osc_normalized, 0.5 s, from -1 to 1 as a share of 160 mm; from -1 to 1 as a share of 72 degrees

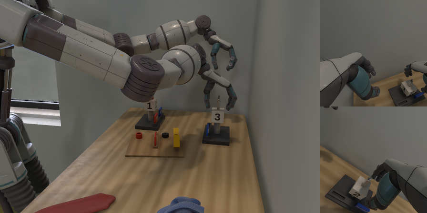R 825 50 167, 0 -2 -100, 93 -37 0, 69, tips 21 13 153, 33 103 154, 9 102 155. L 915 255 308, -14 -35 -93, -92 38 0, 41, tips 21 -28 153, 30 -88 154, 6 -89 154. Base. Camera 337 -1180 549, 17 94 -29, 98 -18 0

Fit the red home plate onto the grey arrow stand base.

[-0.568, -0.589, 0.055, -0.043, 0.014, 0.053, -0.17, 0.000, 0.000, 0.000, 0.000, 0.000, 0.000, 0.000, 0.000, 0.000, 0.000, 0.000, 0.000, 0.000, 0.000, 0.000, 0.32, 0.000, 0.000, 0.000, 0.000, 0.000, 0.000, 0.000, 0.000, 0.000, 0.000, 0.000, 0.000]
